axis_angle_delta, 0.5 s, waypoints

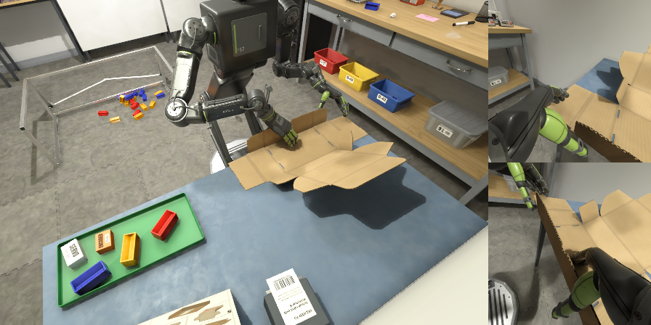R 407 -46 24, -19 9 -98, 76 65 -9, 96, tips 15 -11 123, 21 105 124, 4 109 124, -12 107 122, -28 104 102. L 423 221 43, 56 -41 -72, -63 -77 -6, 96, tips 15 12 123, 21 -106 124, 4 -106 125, -12 -107 121, -28 -103 103. Base. Camera 1045 -552 760, -60 31 -74, 50 87 -4

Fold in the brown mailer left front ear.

right position: -0.2 -0.2 -0.8; rotation: -0.54 0.84 -0.01 2.0; thumb: 0.0 0.2 0.0; index: 0.0 0.0 0.0; middle: -0.2 -0.5 0.2; ring: 0.0 0.0 0.0; little: 0.0 0.0 0.0
left position: 6.0 -1.6 0.2; rotation: 0.65 0.70 -0.30 5.8; thumb: 0.0 0.0 0.0; index: 0.0 -0.1 0.0; middle: 0.1 0.0 0.0; ring: 0.0 0.0 0.0; little: 0.0 -0.2 -0.1
base: 0.0 0.0 0.0
